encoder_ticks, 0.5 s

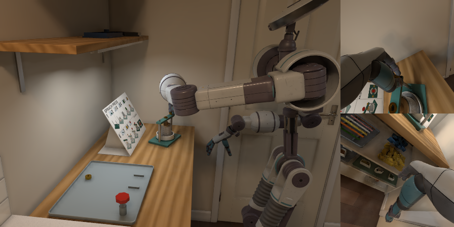R joints -40 20 15 132 13 -55 13, 231 -385 753, -9 -6 -99, 99 -14 -8, 119, tips 21 -14 152, 30 130 154, 6 130 155. L joints 84 -1 -88 82 77 -53 -2, 559 -380 1036, 1 0 -100, -11 99 0, 12, tips 27 -43 152, 30 -73 152, 5 -79 153. Torso joints 564. Base. Camera 455 1233 1555, 7 -95 -31, -100 -8 3
1590,2273,2215,3546,2194,1424,2201,119,21,-14,152,30,130,154,6,130,155,3009,2040,1044,2977,2927,1447,2025,12,27,-43,152,30,-73,152,5,-79,153,564,0,0,2048

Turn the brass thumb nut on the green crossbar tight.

1590,2273,2214,3546,2194,1423,2201,119,21,-14,152,30,130,154,6,130,155,3013,2040,1048,2975,2932,1442,2021,15,27,-42,152,30,-73,152,5,-79,153,564,0,0,2048
